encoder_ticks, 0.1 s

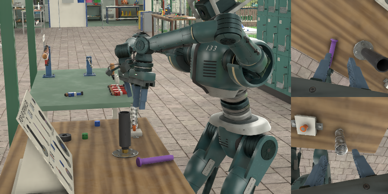R joints 119 82 -118 133 -77 96 -129, 273 -316 153, -20 0 -98, 0 -100 0, 52. L joints 124 29 -118 100 -70 72 -118, 477 117 220, 14 0 -99, -1 -100 0, 35. Torso joints 368. Base. Camera 1274 1575 608, -48 -85 -21, -87 49 -1
3405,2980,707,3564,1168,3136,576,52,3455,2374,701,3185,1257,2871,702,35,368,0,0,2048

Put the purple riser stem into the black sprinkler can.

3405,2980,707,3564,1167,3136,576,52,3459,2413,655,3322,1158,2788,808,35,368,0,0,2048
